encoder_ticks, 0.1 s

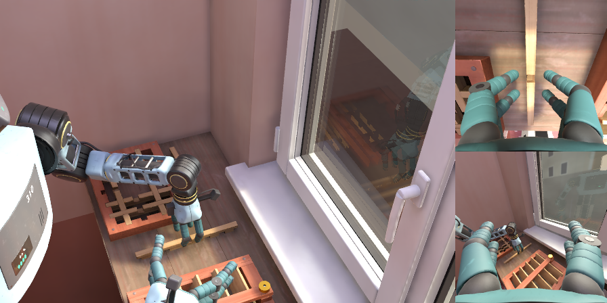R joints 28 27 -7 120 -80 69 -116, 447 -50 1220, 17 98 -7, 98 -17 -13, 112, tips 19 -66 131, 19 66 131, -19 66 131, -19 -66 131. L joints -12 31 4 119 32 -104 132, 348 337 825, 0 0 -100, 52 -86 0, 37, tips 18 27 131, 19 -27 131, -19 -27 131, -19 27 131. Torso joints 738. Base. Camera 590 -692 2076, -10 73 -67, 99 15 1
2365,2352,1964,3410,1136,2832,728,112,19,-66,131,19,66,131,-19,66,131,-19,-66,131,1909,2403,2099,3398,2418,861,3555,37,18,27,131,19,-27,131,-19,-27,131,-19,27,131,738,0,0,2048

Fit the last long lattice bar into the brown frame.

2365,2352,1964,3410,1136,2832,728,112,19,-66,131,19,66,131,-19,66,131,-19,-66,131,1905,2400,2093,3384,2410,880,3550,28,18,22,131,19,-23,131,-19,-23,131,-19,22,131,738,0,0,2048
